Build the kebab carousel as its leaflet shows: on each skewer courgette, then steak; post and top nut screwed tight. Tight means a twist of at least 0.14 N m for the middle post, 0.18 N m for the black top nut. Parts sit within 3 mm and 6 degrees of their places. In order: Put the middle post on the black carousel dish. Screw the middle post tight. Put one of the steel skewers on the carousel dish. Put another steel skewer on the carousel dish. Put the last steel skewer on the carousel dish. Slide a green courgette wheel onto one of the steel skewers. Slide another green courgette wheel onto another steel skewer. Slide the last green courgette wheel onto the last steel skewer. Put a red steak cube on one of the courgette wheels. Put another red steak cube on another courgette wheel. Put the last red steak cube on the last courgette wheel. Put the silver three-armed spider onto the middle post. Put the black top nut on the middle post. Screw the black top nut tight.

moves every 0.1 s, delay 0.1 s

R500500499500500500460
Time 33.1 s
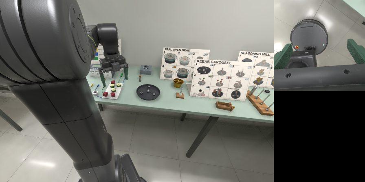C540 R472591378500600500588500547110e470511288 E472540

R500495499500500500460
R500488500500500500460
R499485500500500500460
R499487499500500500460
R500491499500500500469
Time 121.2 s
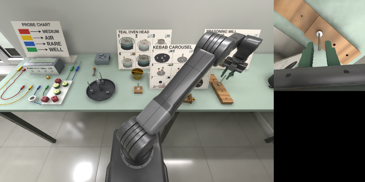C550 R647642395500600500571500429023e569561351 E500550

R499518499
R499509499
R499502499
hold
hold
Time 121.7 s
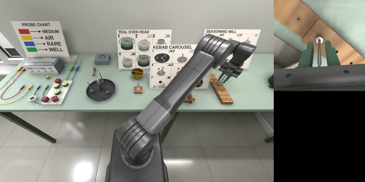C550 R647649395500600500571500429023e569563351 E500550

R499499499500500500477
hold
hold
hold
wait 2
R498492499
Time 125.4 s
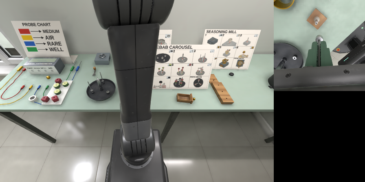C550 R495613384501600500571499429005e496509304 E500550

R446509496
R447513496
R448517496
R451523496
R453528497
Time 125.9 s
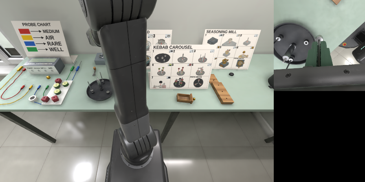C550 R467621382501600500571499429005e489510309 E500550

R457531497
R462534497
R473533498
R486527500
R495517500
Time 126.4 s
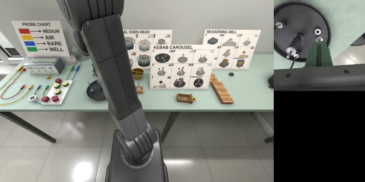C550 R450638381501600500571499429005e476515320 E500550

R499507500
hold
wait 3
R502500500
R503500500
hold
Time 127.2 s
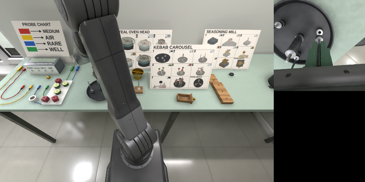C550 R449640381500600500571500429005e475515322 E500550

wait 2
R500500499
R500503499
R501504500
R501504500
R501504499
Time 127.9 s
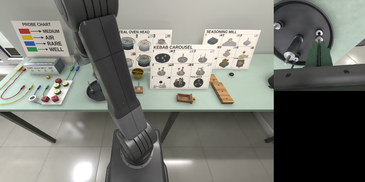C550 R450641381500600500571500429005e474516323 E500550

R501505499
R501505499
R501504500
R500504500
R500505499
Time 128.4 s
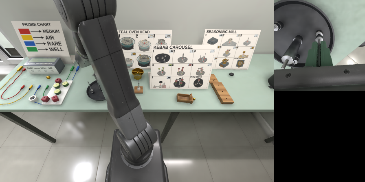C550 R450644381500600500571500429005e473517324 E500550

R501505499
R501504499
R501504500
R501504500
R501504500
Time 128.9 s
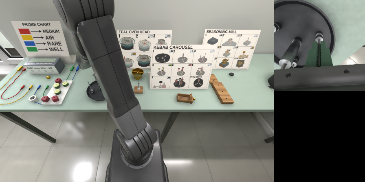C550 R450647381500600500571500429005e472518326 E500550

R500504499
R500504499500501500500
R501502499
hold
hold
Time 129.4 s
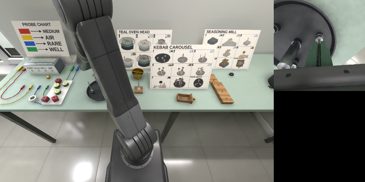C550 R449649381500600500570500429005e471518327 E500550

R501499500
hold
hold
hold
R500500499500500500518
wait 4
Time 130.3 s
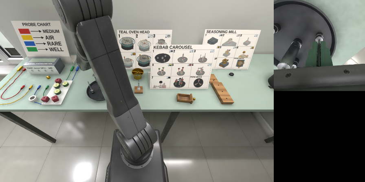C550 R449649381500600500570500429015e471518327 E500550

hold
hold
hold
R501488499
R502476499
R502466499501499501500
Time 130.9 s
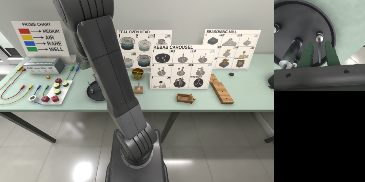C550 R450644381500600500570500429023e473517324 E500550

R501461499500498500525
R500456499500494500500
R499454500500490500500
R497456499500486500500
R492461499500483500500
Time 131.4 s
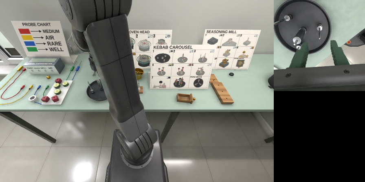C550 R449621381500600501580501440048e483511311 E500550

R485467500500482500500
R479473500500483500500
R472481499499483500500
R466487499499482500500
R460493499500482500500
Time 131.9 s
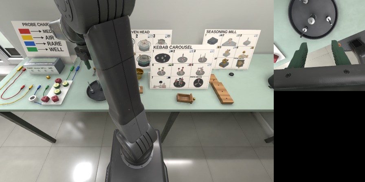C550 R436607381500600500595500470048e481511310 E500550

R456497499500483500500
R453499499500483500500
R452500499500482500500
R453500499500482501500
R453500499500483501500
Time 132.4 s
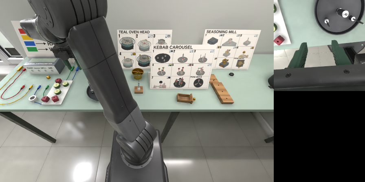C550 R410607381500600500600500503048e467516316 E500550

R453500499500483501500
R453500499500482501500
R454499499500482500500
R454500498500483500500
R454503498500483501500
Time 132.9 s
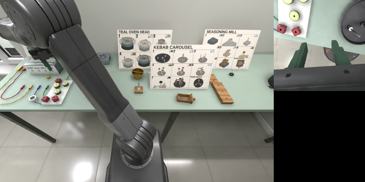C550 R384607381501600500593499536048e450525321 E500550

R455506499500483501500
R460513499500484501500
R467521499500486501500
R480522499500491501500
R492518500500496501500
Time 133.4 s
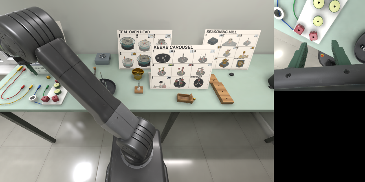C550 R364616381500600499581500559048e435536325 E500550

R499509500
R501503499
R501500499501500500500
hold
hold
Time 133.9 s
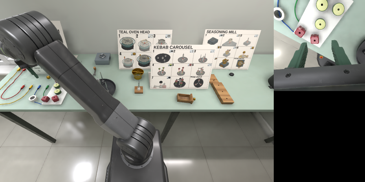C550 R363618381500600500580500560048e434537325 E500550

R501510500
R501522501
R500534502
R500541503
R501545502
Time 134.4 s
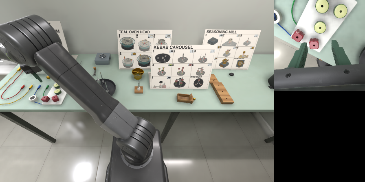C550 R363632382500600500580500560048e431541327 E500550

R501541502500500500500
R501532501
R501521500
R502510499
hold
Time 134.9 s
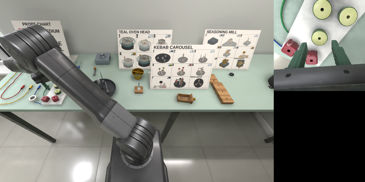C550 R363648382500600500580500560048e427547330 E500550

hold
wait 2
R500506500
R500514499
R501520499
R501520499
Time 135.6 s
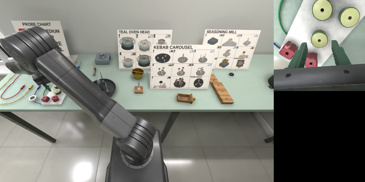C550 R363652382500600500580500560048e425549331 E500550

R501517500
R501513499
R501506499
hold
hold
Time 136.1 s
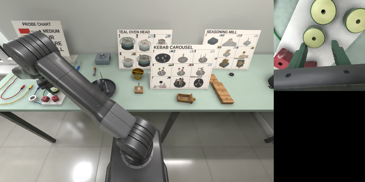C550 R363659382500600500580500560048e423551332 E500550

hold
hold
R501491500
R500481500
R496471502500503500500
R492467504500505500500
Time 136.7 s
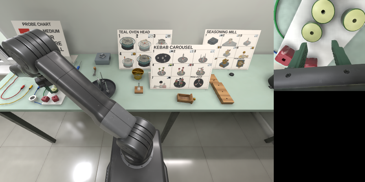C550 R362652383500600500581500559048e425549331 E500550

R488468506500507500500
R487473507500508500500
R490489505500506500500
R495504503500503500500
hold
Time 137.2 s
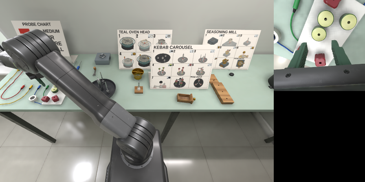C550 R356643386500600500587500550048e424551332 E500550

R500501500
hold
hold
R501509499
R502520499
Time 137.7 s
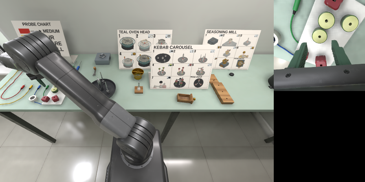C550 R356645386500600500587500550048e423552332 E500550

R501526499
R501526500
R501523499
R502518499
R501509499
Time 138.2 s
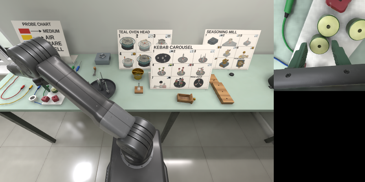C550 R356659386500600500587500550048e420557333 E500550

hold
hold
hold
hold
R501499499500500500486
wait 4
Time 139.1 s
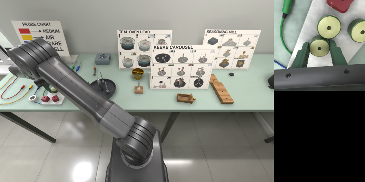C550 R356659386500600500587500550038e420557334 E500550

hold
R501497500
R502487500500500500495
R505475500
R514465502
R524460505
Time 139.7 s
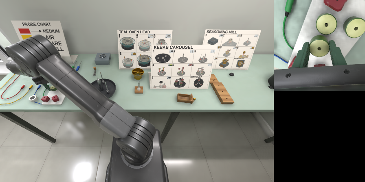C550 R359650387500600500587500550038e424552333 E500550

R532460507
R537462508
R542466509
R544470510
R547475510
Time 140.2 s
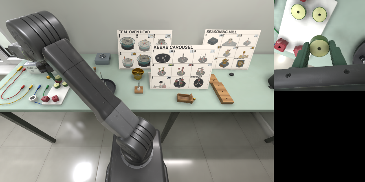C550 R379631392500600500587500550038e440536331 E500550

R549480511
R551485511
R552490512
R552494512
R552497512
